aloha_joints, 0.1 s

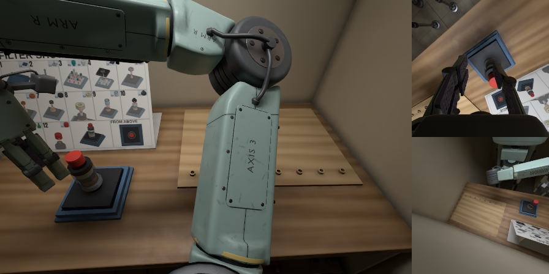R joints 21 120 -60 113 -51 102 140, 459 263 195, 1 0 -100, 58 82 1, 43. Torso joints 590. Base. Head -3 43. Camera 238 -4 464, 72 -4 -69, -5 -100 0
[0.361, 2.086, -1.039, 1.972, -0.882, 1.786, 2.449, 0.36, 0.590, 0.000, 0.000, 0.000, -0.050, 0.759]

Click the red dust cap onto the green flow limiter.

[0.319, 2.080, -0.988, 2.029, -0.843, 1.788, 2.566, 0.36, 0.590, 0.000, 0.000, 0.000, -0.049, 0.758]
